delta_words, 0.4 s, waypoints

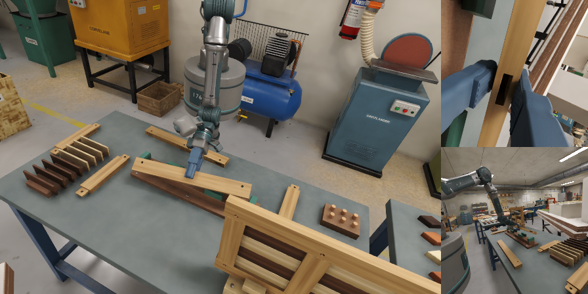R -41 650 636, -22 53 -82, -20 -85 -49, 22. Base. Camera 1535, 7 63 78, 99 -10 0

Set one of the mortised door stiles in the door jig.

R left 7 down 3 near 13 tipaway 15 ccw 3 tipright 8 close 9 B500500500
